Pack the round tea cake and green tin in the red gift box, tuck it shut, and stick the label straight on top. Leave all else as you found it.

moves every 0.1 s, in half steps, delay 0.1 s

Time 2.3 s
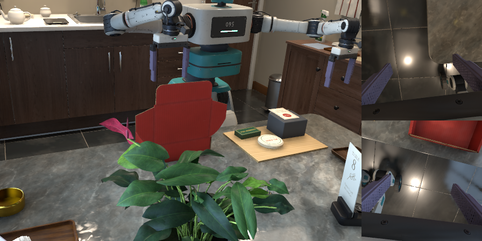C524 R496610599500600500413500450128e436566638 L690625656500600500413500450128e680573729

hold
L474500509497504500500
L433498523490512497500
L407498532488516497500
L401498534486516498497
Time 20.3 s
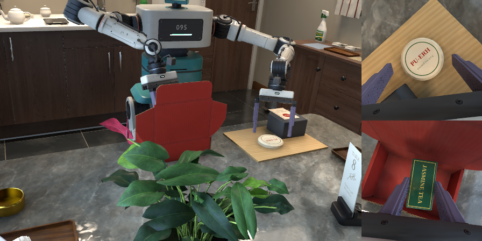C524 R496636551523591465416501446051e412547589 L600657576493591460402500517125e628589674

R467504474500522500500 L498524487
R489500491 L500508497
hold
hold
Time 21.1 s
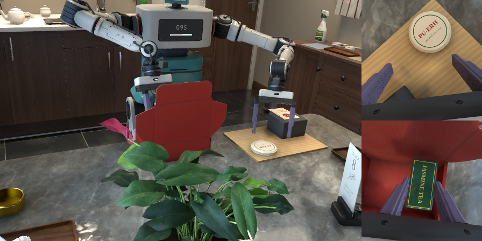C524 R490637546518591462409500458051e409550589 L600656575493591460401500517125e628589674

L469494453
L469506451
L476520460
L487530472
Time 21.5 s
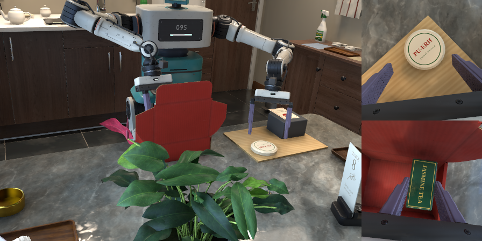C524 R490637546518591462409500458051e409550589 L593653567493591460402500517125e624590664

L495538479
L497538482
L497522490
hold
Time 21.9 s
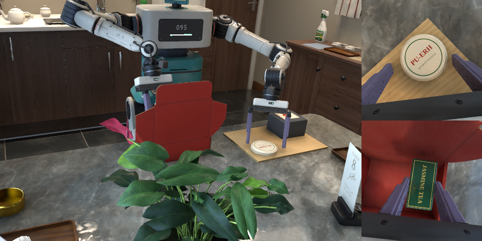C524 R490637546518591462409500458051e409550589 L591661561493591460402500517125e621594660

L500500500
hold
hold
L494500492
L488500484
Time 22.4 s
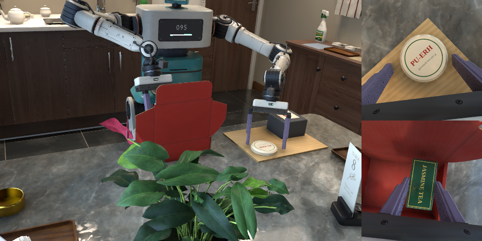C524 R490637546518591462409500458051e409550589 L591661561493591460402500517125e620594659

hold
L498500497
hold
hold
R500542500 L500500500500500500460
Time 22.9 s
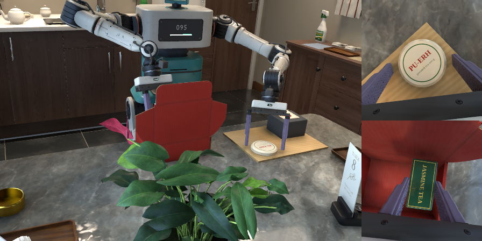C524 R490637546518591462409500458051e409550589 L590661559493591460402500517125e619594657

R500582500 L500500500500500500460
R499594498e507560483 L502500499500500500460
R499582498 L500500500500500500460
R498566501 L500500500500500500460
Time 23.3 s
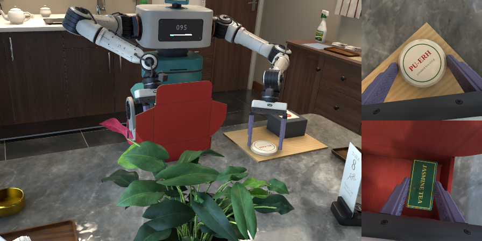C524 R490651546518591462409500458051e411558586 L590661559493591460402500517099e619594657

R500550500500502500510 L500500500500500500490
R500528500500500500507 L500500500500500500490
L500500500500500500490
hold
